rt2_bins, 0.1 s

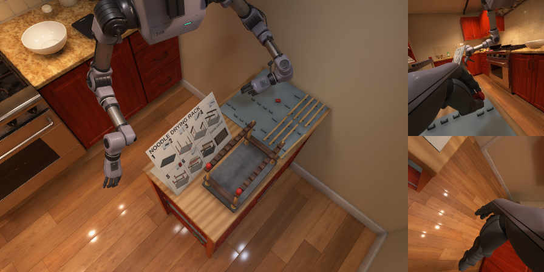R 299 -495 46, -40 -46 -79, 91 -8 -41, 96, tips 15 -12 123, 26 105 124, 5 106 125, -16 106 122, -40 102 103. L 234 300 136, -43 -42 -80, -19 91 -38, 15, tips 15 -31 125, 22 -61 125, 5 -61 125, -12 -43 55, -28 -40 51. Base. Camera 934 -335 1204, -44 25 -86, 48 88 0

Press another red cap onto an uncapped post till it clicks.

0 128 128 128 128 128 128 0 128 128 128 128 128 128 128 128 128 128 128 128 128 128 128 136 124 133 122 136 138 255 128 128 128 128 128 128 128 128 128 128 128 128 128 128 128 128 128 128
